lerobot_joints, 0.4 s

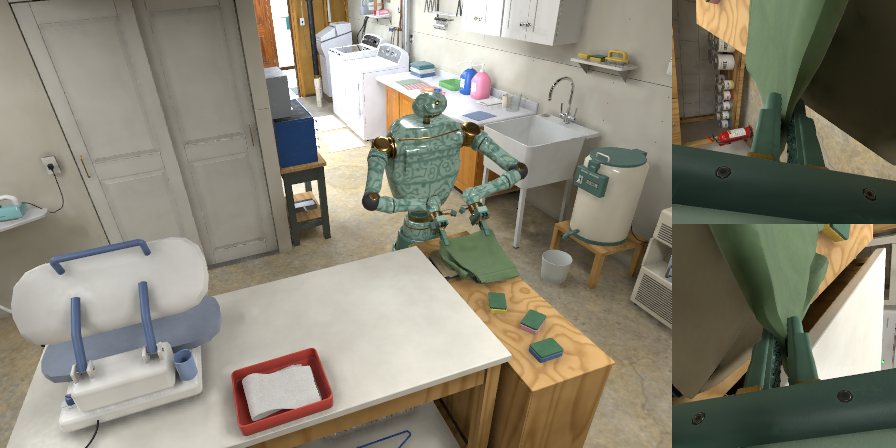R joints 66 31 -94 113 33 -100 35, 519 -98 40, 82 -1 -58, 58 -1 82, 8. L joints 66 34 -96 116 30 -97 34, 513 111 40, 82 -2 -57, -57 0 -82, 7. Torso joints 341. Base. Camera 2010 -907 1162, -84 17 -51, 25 97 -8
{"right_j1.pos": 65.6, "right_j2.pos": 30.9, "right_j3.pos": -94.3, "right_j4.pos": 113.4, "right_j5.pos": 32.5, "right_j6.pos": -99.6, "right_j7.pos": 34.5, "right_grip.pos": 7, "left_j1.pos": 66.1, "left_j2.pos": 34.3, "left_j3.pos": -95.7, "left_j4.pos": 116.1, "left_j5.pos": 30.5, "left_j6.pos": -96.8, "left_j7.pos": 34.1, "left_grip.pos": 7, "t1.pos": 341.1, "forward.pos": 0.0, "left.pos": 0.0, "turn_left.pos": 0.0}

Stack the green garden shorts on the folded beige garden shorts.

{"right_j1.pos": 63.8, "right_j2.pos": 31.2, "right_j3.pos": -95.3, "right_j4.pos": 114.0, "right_j5.pos": 29.4, "right_j6.pos": -100.3, "right_j7.pos": 36.1, "right_grip.pos": 5, "left_j1.pos": 64.3, "left_j2.pos": 34.4, "left_j3.pos": -96.5, "left_j4.pos": 116.5, "left_j5.pos": 27.7, "left_j6.pos": -97.5, "left_j7.pos": 35.6, "left_grip.pos": 4, "t1.pos": 341.1, "forward.pos": 0.0, "left.pos": 0.1, "turn_left.pos": 0.0}
